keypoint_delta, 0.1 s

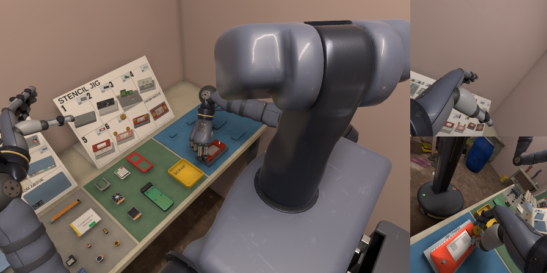R -1 778 701, -1 100 0, -26 0 -97, 24, tips 15 27 124, 24 66 125, 6 66 126, -9 40 66, -21 39 59. L -356 384 492, 49 9 87, 82 29 -49, 96, tips 15 12 123, 21 -106 124, 4 -106 125, -13 -107 122, -28 -104 102. Base. Camera 824, 0 70 71, 100 0 0

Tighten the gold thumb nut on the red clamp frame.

R501500499499500496500500505t500501500i500499500m500499500l500500499 L501499500500501499500501499 B500500500
